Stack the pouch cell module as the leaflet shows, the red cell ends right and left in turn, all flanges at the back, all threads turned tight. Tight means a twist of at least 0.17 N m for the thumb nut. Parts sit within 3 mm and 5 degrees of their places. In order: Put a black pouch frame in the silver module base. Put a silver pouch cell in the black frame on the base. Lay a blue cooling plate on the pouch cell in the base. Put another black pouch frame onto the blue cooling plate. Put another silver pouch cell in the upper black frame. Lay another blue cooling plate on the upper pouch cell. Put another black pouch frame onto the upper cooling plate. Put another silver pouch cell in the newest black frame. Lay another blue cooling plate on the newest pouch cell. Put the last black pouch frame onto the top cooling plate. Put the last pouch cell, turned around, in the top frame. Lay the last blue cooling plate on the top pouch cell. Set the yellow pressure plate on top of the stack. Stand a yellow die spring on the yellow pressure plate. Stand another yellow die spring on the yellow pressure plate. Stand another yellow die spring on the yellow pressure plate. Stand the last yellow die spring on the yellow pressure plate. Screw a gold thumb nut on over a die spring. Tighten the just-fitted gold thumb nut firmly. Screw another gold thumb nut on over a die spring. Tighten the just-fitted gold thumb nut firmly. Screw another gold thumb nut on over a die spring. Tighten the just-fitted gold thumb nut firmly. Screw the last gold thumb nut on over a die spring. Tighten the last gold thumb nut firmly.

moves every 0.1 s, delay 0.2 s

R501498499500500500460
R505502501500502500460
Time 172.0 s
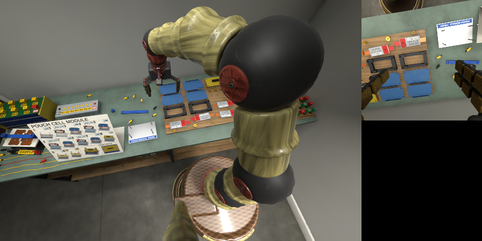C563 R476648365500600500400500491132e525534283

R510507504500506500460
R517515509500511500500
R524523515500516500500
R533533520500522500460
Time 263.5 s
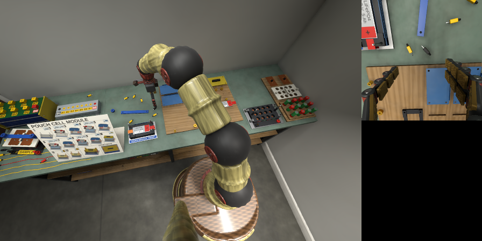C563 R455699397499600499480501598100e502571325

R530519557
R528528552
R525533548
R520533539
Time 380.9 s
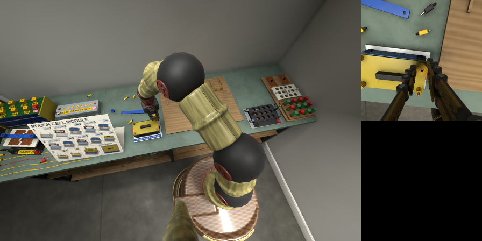C563 R454710360500600500593500536022e499562306

R502501499500504500500
R502501499500525500500
R502501499500547500500
R502501499500559500500
R502501499500561500500
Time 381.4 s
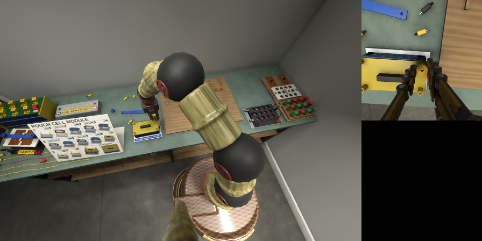C563 R454710360500600501599500514022e499562307

R502501499500561500500
R502501499500562500500
R502501499500562501500
R502501499500562501500
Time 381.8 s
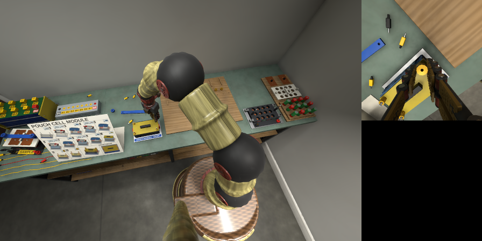C563 R454710361500600500574500433022e498562307

R502501499500561500500
R502501499500561500500
R502501499500562500500
R501501499500562500500
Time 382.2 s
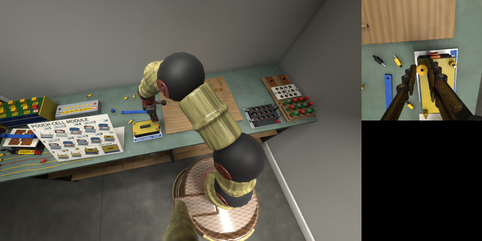C563 R454710361500600500496500400022e499562307

R501501499500562500500
R501501499500561501500
R501501499500561501500
R501501499500562500500
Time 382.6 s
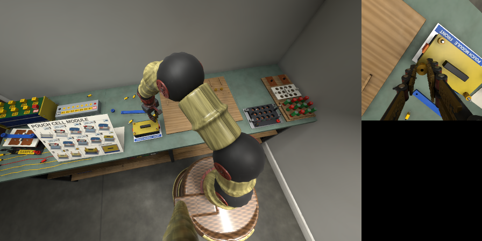C563 R454710360500600500420500440022e498562307

R501501499500562500500
R501501499500562500500
R501501499500562501500
R501501499500562500500
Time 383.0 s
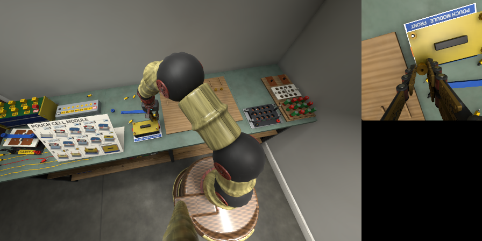C563 R454710360500600500403500523022e498562307

R501501499500561500500
R501501499500561500500
R501500499500562500500
R501500500500562500500
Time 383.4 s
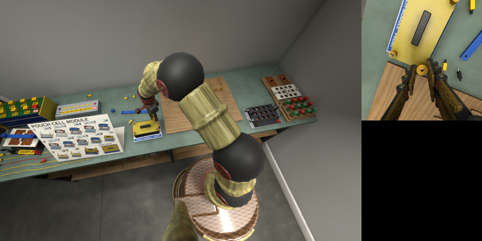C563 R454710360500600500456500590022e498562307

R501500500500562500500
R501501500500557500510
R501501500500537500509
R501500499500515500500
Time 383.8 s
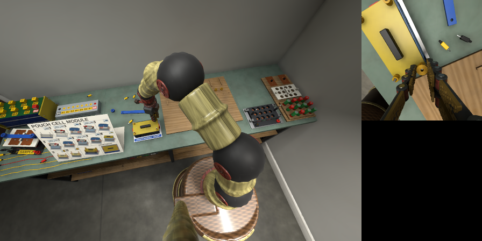C563 R454710360500600500541500591022e498562307

hold
hold
hold
R502498499501496500500
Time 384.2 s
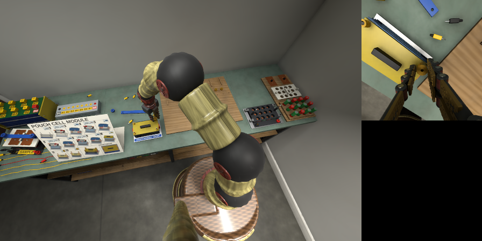C563 R454711360500600500560500580031e498562307

R502498499501475500500
R501499499500453500500
R500499499500441500500
R501499500500438500500
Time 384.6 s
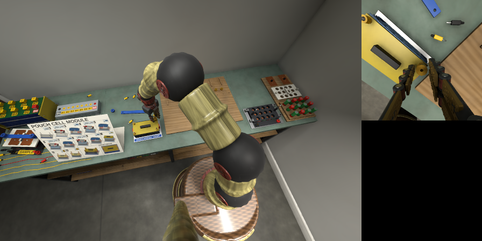C563 R454711360500600500540500592031e498562307

R501499499500438500500
R501499499500438500500
R501499499500438500500
R501499499500438500500
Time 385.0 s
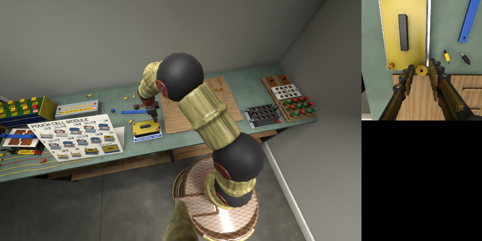C563 R454711360500600500454500589031e498563307

R502499499500439500500
R502499499500439500500
R501498500500438500500
R501499499500438500500
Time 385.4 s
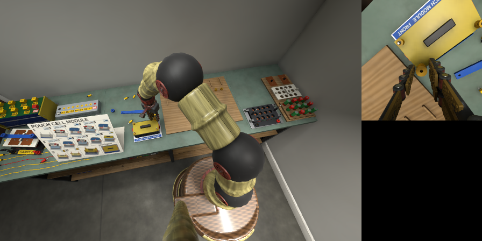C563 R454712360500600500402500520031e498563307

R501499499500438500500
R501499499500438500500
R501498500500438500500
R501499499500438500500
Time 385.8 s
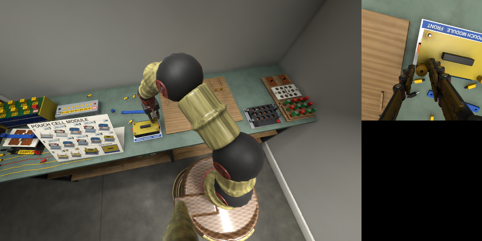C563 R454712360500600500423500436031e498563307

R501499499500439500500
R501499499500439500500
R501499499500438501500
R501499499500438501500
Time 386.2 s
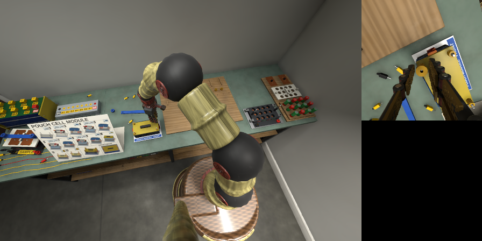C563 R454712360500600500501500400031e498563307

R502499499500438500500
R501499499501438500500
R501499499501438500500
R501499499500438500500
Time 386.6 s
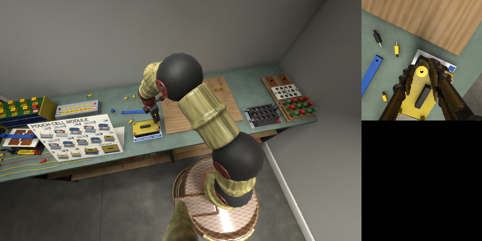C563 R454712360500600500579500439031e498563307

R501498499500438500500
R501499499500443500500
R501498499500463500500
hold
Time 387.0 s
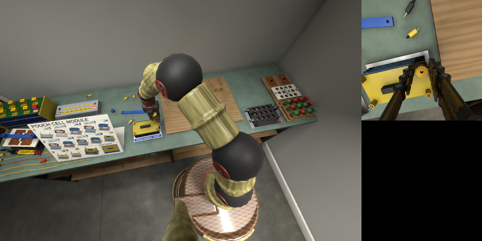C563 R454713360500600500597500523031e498563307

hold
hold
hold
R501497499500500501486
hold
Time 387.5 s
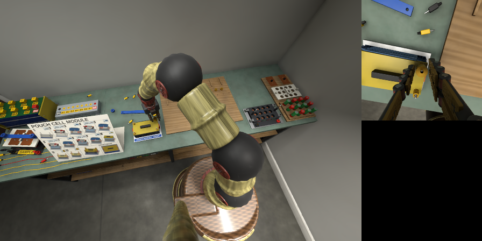C563 R454713360500600500590500543031e498563307

R501497499
hold
hold
R500498500500500500491
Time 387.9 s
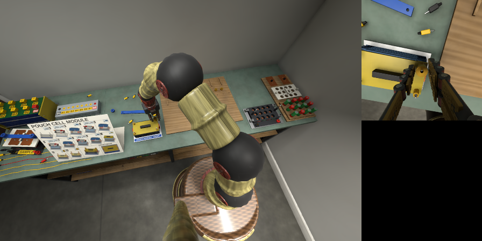C563 R454712360500600500590500544024e498563307

hold
hold
R501498500501504500504
R501498500501525500500
